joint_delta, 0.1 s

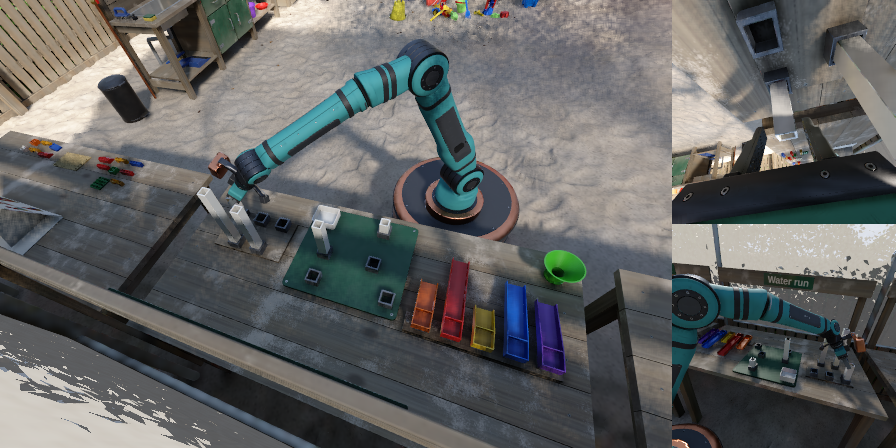R joints 45 22 87 -35 46 61, 628 -707 125, 3 -61 -79, 100 5 0, 50. Camera 1101 -25 893, -50 -31 -81, -40 91 -11

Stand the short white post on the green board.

R502505498497495504500
